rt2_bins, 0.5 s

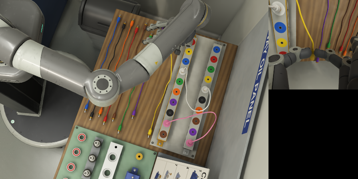R 641 154 90, -19 0 -98, -97 14 19, 5, tips 0 -16 158, 30 99 175, 0 12 160, -30 98 175. Base. Camera 543 -364 1408, -2 23 -97, 99 10 0

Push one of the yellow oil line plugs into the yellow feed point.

0 149 72 199 86 123 162 255 128 128 128 128 128 128 128 128 128 128 128 128 128 128 128
